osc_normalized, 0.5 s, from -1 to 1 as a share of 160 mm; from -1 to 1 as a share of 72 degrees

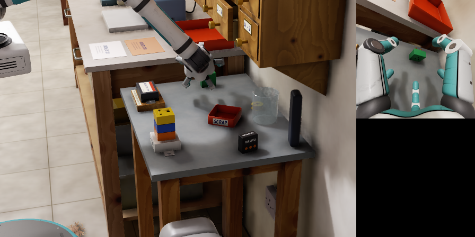R 729 -98 103, 41 77 -49, 73 -60 -32, 118, tips 0 -67 147, 63 -21 147, 39 54 146, -39 54 146, -63 -20 147. Base. Camera -78 -1810 872, 35 82 -45, 92 -40 -3

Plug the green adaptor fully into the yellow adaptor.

[0.245, 0.249, 0.021, -0.011, -0.165, 0.131, -0.50, 0.000, 0.000, 0.000, 0.000, 0.000, 0.000, 0.000, 0.000, 0.000, 0.000, 0.000, 0.000, 0.000, 0.000, 0.000, 0.000, 0.000, 0.000]
